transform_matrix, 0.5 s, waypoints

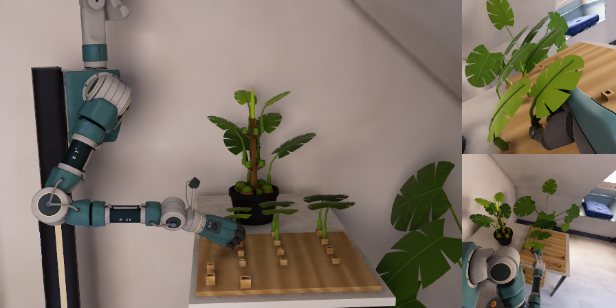R 389 -300 53, 67 54 -51, 61 -79 -4, 2, tips 15 33 124, 16 57 126, 6 44 73, -10 40 65, -21 39 59. Base. Camera -196 -1810 594, 35 92 -19, 93 -36 -2
matrix: 0.425 0.611 0.668 0.389 0.284 -0.791 0.542 -0.300 0.860 -0.040 -0.509 0.053; gripper: 0.002; thumb: 0.015 0.033 0.124; index: 0.016 0.057 0.126; middle: 0.006 0.044 0.073; ring: -0.010 0.040 0.065; little: -0.021 0.039 0.059
base: 0.000 0.000 0.000

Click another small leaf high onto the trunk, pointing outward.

matrix: 0.409 0.612 0.677 0.388 0.228 -0.787 0.573 -0.302 0.884 -0.080 -0.462 0.063; gripper: 0.000; thumb: 0.017 0.051 0.118; index: 0.019 0.040 0.119; middle: 0.006 0.044 0.067; ring: -0.010 0.040 0.059; little: -0.020 0.039 0.054
